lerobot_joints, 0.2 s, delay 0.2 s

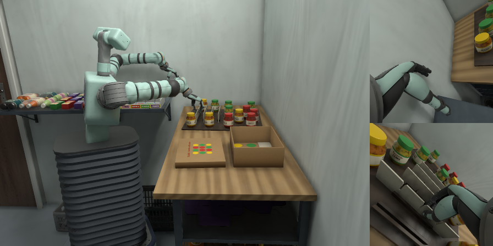R joints 100 6 -79 55 88 -111 137, 596 82 59, 3 -2 -100, 86 -50 4, 10, tips 13 28 104, 18 50 105, 3 51 105. L joints 94 96 -76 104 99 -79 77, 545 414 193, 0 0 -100, -94 -33 0, 81, tips 13 10 103, 18 -89 104, 3 -90 105. Torso joints 211. Base. Camera -49 -1532 546, 31 90 -31, 94 -34 -4
{"right_j1.pos": 100.3, "right_j2.pos": 5.9, "right_j3.pos": -78.9, "right_j4.pos": 54.9, "right_j5.pos": 88.1, "right_j6.pos": -110.6, "right_j7.pos": 136.7, "right_grip.pos": 12, "right_thumb_x.pos": 12.8, "right_thumb_y.pos": 27.9, "right_thumb_z.pos": 104.4, "right_index_x.pos": 17.6, "right_index_y.pos": 50.2, "right_index_z.pos": 105.4, "right_middle_x.pos": 3.3, "right_middle_y.pos": 50.7, "right_middle_z.pos": 105.2, "left_j1.pos": 93.8, "left_j2.pos": 96.1, "left_j3.pos": -76.4, "left_j4.pos": 104.3, "left_j5.pos": 98.6, "left_j6.pos": -78.7, "left_j7.pos": 77.3, "left_grip.pos": 100, "left_thumb_x.pos": 12.7, "left_thumb_y.pos": 10.3, "left_thumb_z.pos": 103.3, "left_index_x.pos": 17.8, "left_index_y.pos": -89.0, "left_index_z.pos": 104.3, "left_middle_x.pos": 3.5, "left_middle_y.pos": -89.5, "left_middle_z.pos": 105.2, "t1.pos": 211.3, "forward.pos": 0.0, "left.pos": 0.0, "turn_left.pos": 0.0}

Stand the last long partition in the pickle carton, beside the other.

{"right_j1.pos": 100.2, "right_j2.pos": 6.0, "right_j3.pos": -79.0, "right_j4.pos": 55.2, "right_j5.pos": 88.0, "right_j6.pos": -110.5, "right_j7.pos": 136.8, "right_grip.pos": 0, "right_thumb_x.pos": 12.8, "right_thumb_y.pos": 34.2, "right_thumb_z.pos": 104.5, "right_index_x.pos": 17.6, "right_index_y.pos": 42.3, "right_index_z.pos": 105.5, "right_middle_x.pos": 3.3, "right_middle_y.pos": 42.6, "right_middle_z.pos": 105.2, "left_j1.pos": 93.8, "left_j2.pos": 96.1, "left_j3.pos": -76.4, "left_j4.pos": 104.3, "left_j5.pos": 98.6, "left_j6.pos": -78.7, "left_j7.pos": 77.3, "left_grip.pos": 100, "left_thumb_x.pos": 12.7, "left_thumb_y.pos": 10.3, "left_thumb_z.pos": 103.3, "left_index_x.pos": 17.8, "left_index_y.pos": -89.0, "left_index_z.pos": 104.3, "left_middle_x.pos": 3.5, "left_middle_y.pos": -89.5, "left_middle_z.pos": 105.2, "t1.pos": 211.4, "forward.pos": -0.1, "left.pos": 0.0, "turn_left.pos": 0.0}
